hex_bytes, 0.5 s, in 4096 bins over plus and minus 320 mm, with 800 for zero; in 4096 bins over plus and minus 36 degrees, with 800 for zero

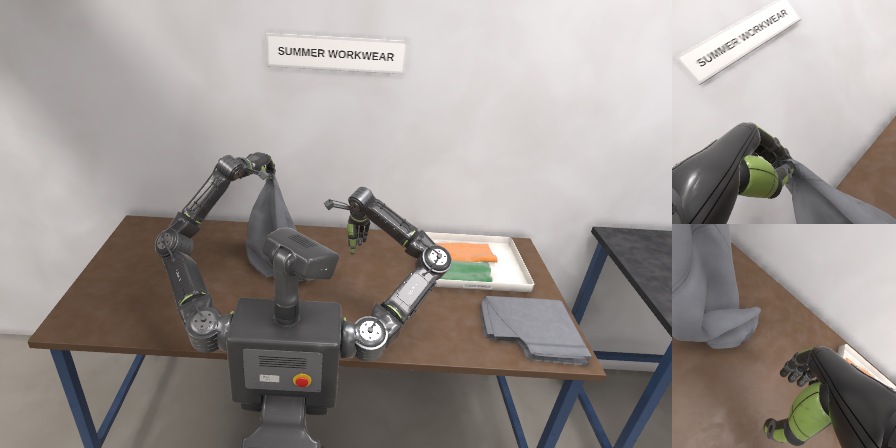R 101 949 1413, -1 97 -24, 4 24 97, 59, tips 15 10 124, 21 84 125, 4 84 125, -12 85 121, -28 87 109. L -198 770 1567, 25 83 49, -36 55 -75, 0, tips 20 -50 120, 22 -60 127, 4 -50 123, -12 -50 121, -27 -52 110. Base. Camera 1154, 2 52 85, 100 -5 0

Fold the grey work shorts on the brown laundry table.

8028008008008008006128008008008008008008008008008008008008008008006DC8BF859740786736FFF800800800800800800800800800800800800800800800800800800
